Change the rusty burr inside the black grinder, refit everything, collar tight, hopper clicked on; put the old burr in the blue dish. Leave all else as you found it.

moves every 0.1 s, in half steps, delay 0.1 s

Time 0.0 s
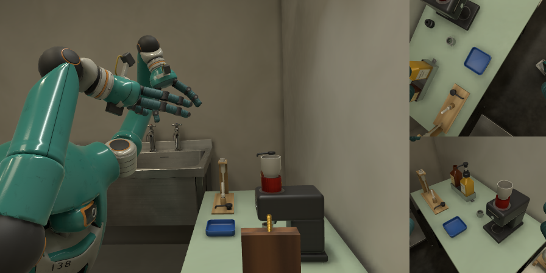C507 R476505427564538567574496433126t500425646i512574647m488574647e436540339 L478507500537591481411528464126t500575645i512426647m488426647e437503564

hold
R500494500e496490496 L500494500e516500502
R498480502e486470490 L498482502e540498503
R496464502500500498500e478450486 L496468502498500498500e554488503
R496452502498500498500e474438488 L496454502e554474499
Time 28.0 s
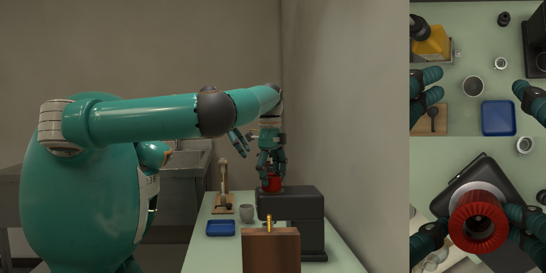C507 R544559463500600500567500574048t500467645i512532646m488531646e504507401 L532548519548587492483500402070t500544645i512457646m488457647e488507596

R500500500500540500500t500498500i500503500m500503500
R500500500500562500500t500498500i500504500m500504500
R500500500500582502500t500498500
R500500500500592502500
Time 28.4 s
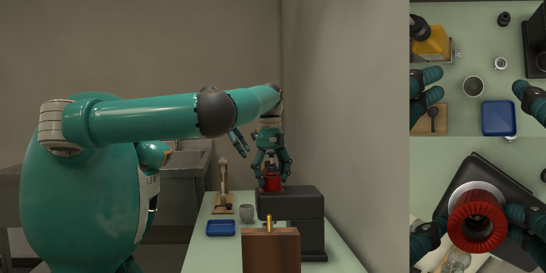C507 R545559463500600500590500544055t500463645i512535646m488535646e504507401 L532548519548587492483500402070t500544645i512457646m488457647e488507596

R500500500500598502500
R500500500500600500500m500501500
R500500500500602500500
R500500500500602502500t500499500
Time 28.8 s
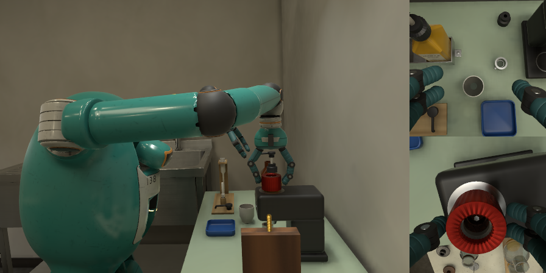C507 R545559463500600500596500471057t500462645i512537646m488536646e504507401 L532548519548587492483500402070t500544645i512457646m488457647e488507596

R500500500500600502500
R500500500500600500500i500501500m500501500
R500500500500600500500e500506500
R500500500500602502500
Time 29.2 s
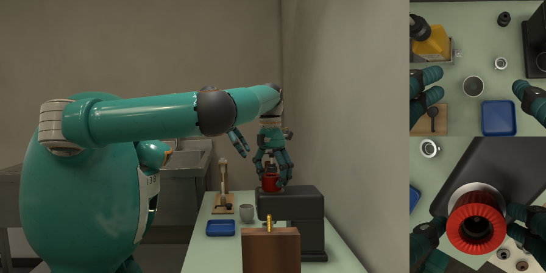C507 R545559463500600500548500412058t500462645i512537646m488537646e504506401 L532548519548587492483500402070t500544645i512457646m488457647e488507596

R500500500500602502500
R500500500500600502500
R500500500500600500500
R500500500500600500500
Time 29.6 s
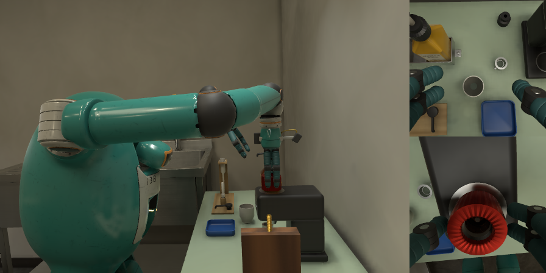C507 R545559463500600500473500404058t500462645i512537646m488537646e504507401 L532548519548587492483500402070t500544645i512457646m488457647e488507596

R500500500500600502500
R500500500500602502500
R500500500500602502500
R500500500500600502500
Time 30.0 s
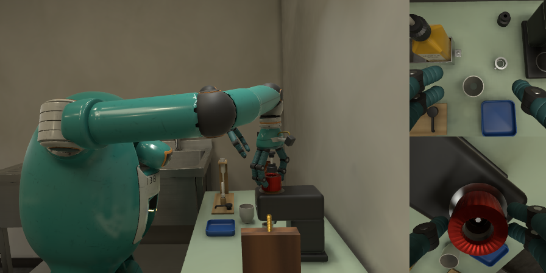C507 R545559463500600500413500450058t500462645i512537646m488537646e504507401 L532548519548587492483500402070t500544645i512457646m488457647e488507596

R500500500500600502500
R500500500500600500500
R500500500498600500500
R500500500500602502500
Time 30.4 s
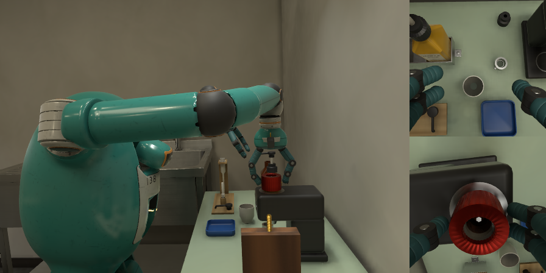C507 R545559463501600500403501524058t500462645i512537646m488537646e504506401 L532548519548587492483500402070t500544645i512457646m488457647e488507596

R500500502500602502500
R500500500500600502500
R498500500500600502500
R500500500500602502500
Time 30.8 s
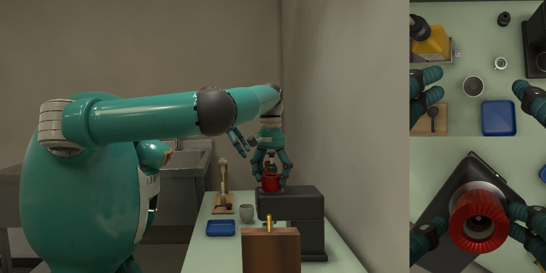C507 R545559463500600500447500585058t500462645i512537646m488537646e504506401 L532548519548587492483500402070t500544645i512457646m488457647e488507596

R500500500500594500500
R500500500500558500500e500506500
hold
hold
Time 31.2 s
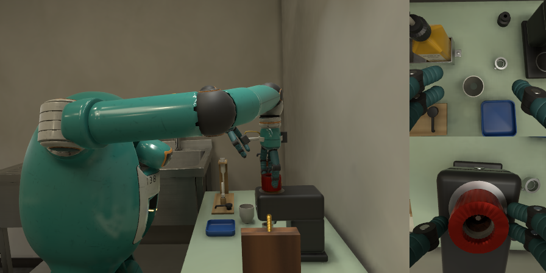C507 R545559463500600500500500600058t500462645i512537646m488537646e504506401 L532548519548587492483500402070t500544645i512457646m488457647e488506596

hold
R500500500500496500500t500508500i500492500m500492500
R500500500500492500500t500512500i500488500m500488500
R500500500500484500500t500505500i500496500m500496500
R500500500500476500500t500509498i500494499m500495499
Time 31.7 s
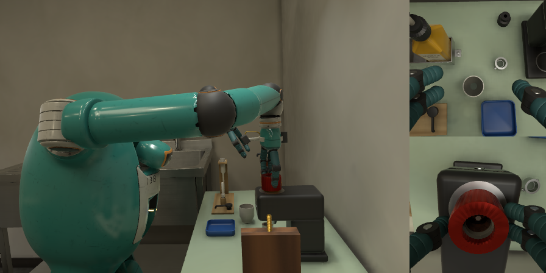C507 R545559463500600500497500600050t500466645i512533647m488532646e504507401 L532548519548587492483500402070t500544645i512457646m488457647e488507596

R500500500500458500500t500523493i500484496m500485496
R500500500500438500500t500534486i500474492m500474492
R500500500500418498500i500473492
R498498500500404498500t500535486i500471491m500472492
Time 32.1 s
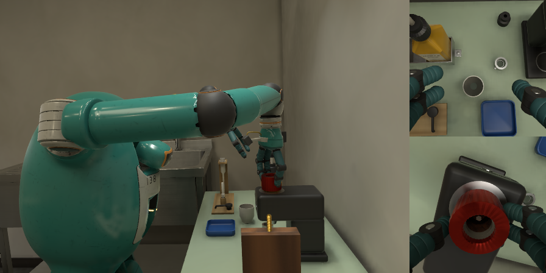C507 R545559463500600500466500594047t500468645i512532646m488532646e504507401 L532548519548587492483500402070t500544645i512457646m488457647e488507596

R498498500500398498500
R498498500500396498500
R498498500500396498500
R498498498500396498500
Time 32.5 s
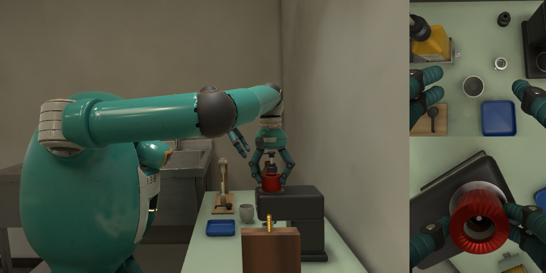C507 R545559463500600500410500545046t500468645i512532646m488532646e504507401 L532548519548587492483500402070t500544645i512457646m488457647e488507596

R498498498498396498500
R500498498498396498500
R500498498500396498500
R500498496502396498500
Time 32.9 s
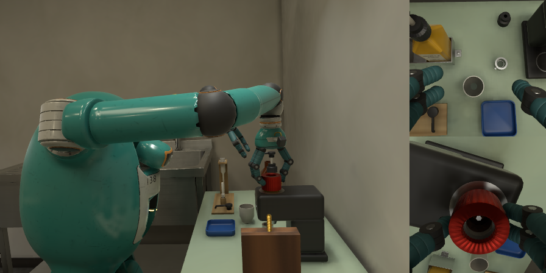C507 R545559464499600500406499467046t500468645i512532646m488531646e504507402 L532548519548587492483500402070t500544645i512457646m488457647e488506596

R500498496500396498500
R500498496500396496500
R502498496502396496500
R502498496502396498500
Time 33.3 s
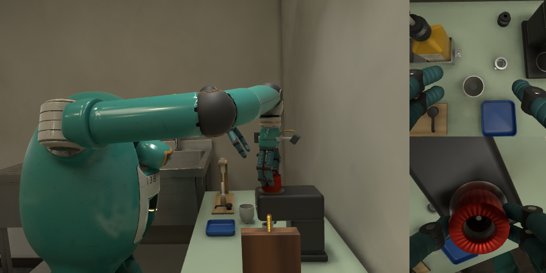C507 R544559464500600499458499409046t500468645i512532646m488531646e504507402 L532548519548587492483500402070t500544645i512457646m488457647e488506596

R502498496502398498500
R502498496502398498500
R504498496502396498500
R504498498502396498500
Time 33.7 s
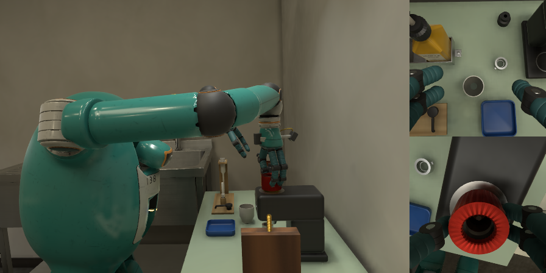C507 R544558463500600500535500406046t500468645i512532646m488531646e504507401 L532548519548587492483500402070t500544645i512457646m488457647e488507596

R504498498502396500500
R504498498502398500500
R504498498502396500500
R504498500500396498500
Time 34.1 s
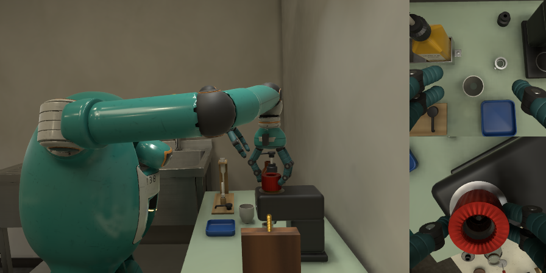C507 R544558463500600500591500460046t500468645i512532646m488531646e504507401 L532548519548587492483500402070t500544645i512457646m488457647e488507596

R504498500500396498500
R504498500500396500500
R504498500500396500500
R502498500500404500500
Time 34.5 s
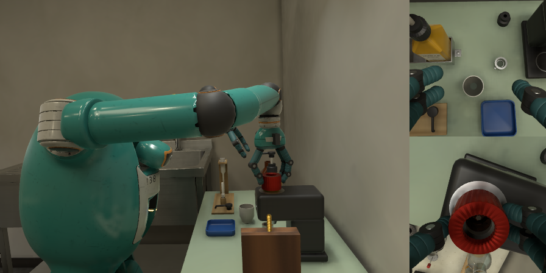C507 R544558463500600500593500537046t500468645i512532646m488531646e504507401 L532548519548587492483500402070t500544645i512457646m488457647e488507596

R502498502500440500500
hold
hold
hold
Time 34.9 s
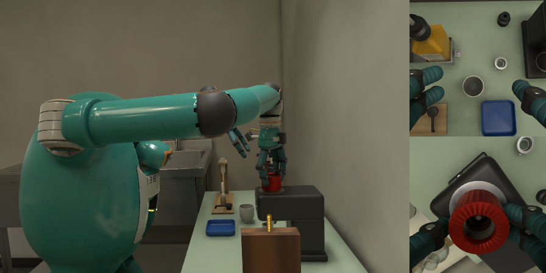C507 R544558463500600500566500575046t500468645i512532646m488531646e504507401 L532548519548587492483500402070t500544645i512457646m488457647e488507596

R502498502500504500500t500519495i500485497m500486497
R502498502500510500500t500501500i500499500m500499500
R502498502500524500500t500499500i500501500m500501500
R502500500500540502500t500498500i500503500m500503500
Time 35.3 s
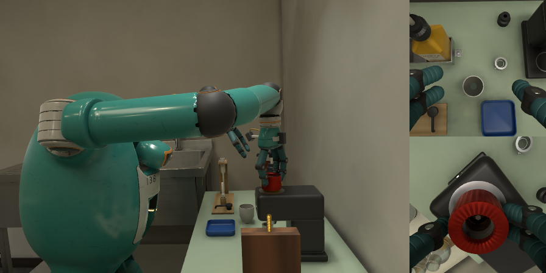C507 R544558463500600500570500571049t500466645i512532647m488532646e504507401 L532548519548587492483500402070t500544645i512457646m488457647e488507596

R500500500500562502500t500498500i500504500m500504500
R500500500500582500500t500498500i500504500m500504500
R500500500500594500500
R500500500500598502500
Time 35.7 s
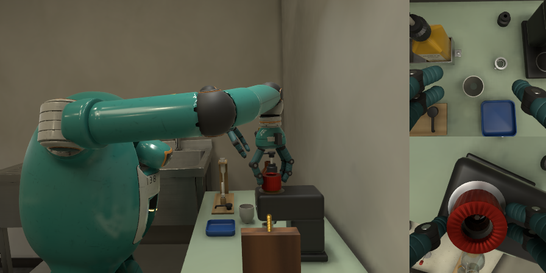C507 R545558463500600500596500527056t500463645i512536647m488536646e504506401 L532548519548587492483500402070t500544645i512457646m488457647e488507596

R500500500500600502500
R500500500500602500500
R500500500500602500500
R500500500500600502500
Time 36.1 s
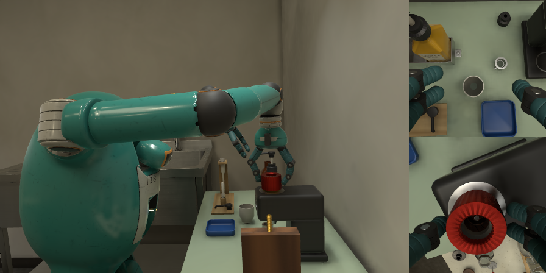C507 R545558463500600500588500452057t500462645i512537646m488536646e504506401 L532548519548587492483500402070t500544645i512457646m488457647e488507596

R500500500500600502500e502506500
R500500500500600500500
R500500500500602500500
R500498500500602502500
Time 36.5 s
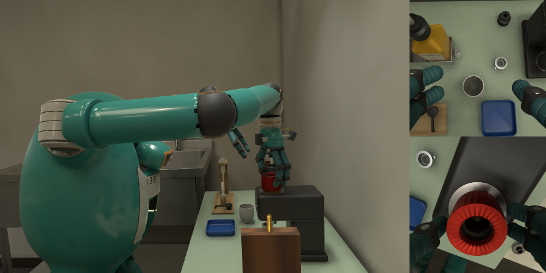C507 R545558463500600500530500405057t500462645i512537646m488536646e504507401 L532549519548587492483500402070t500544645i512457646m488457647e489507596

R498500500500600502500m500501500
R500502500500600502500t500499500
R502500500500600500500
R500500500500602502500
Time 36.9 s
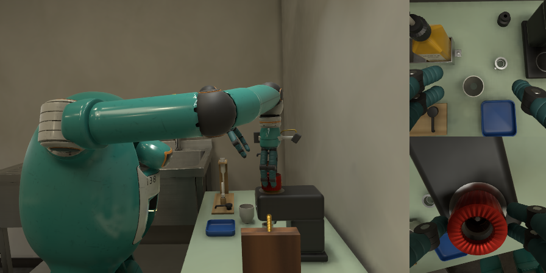C507 R545558463500600500455500411058t500462645i512537646m488537646e504507401 L532548519548587492483500402070t500544645i512457646m488457647e488507596

R500500500500602502500
R500500500500600502500
R500500500500600502500
R500500500498600502500
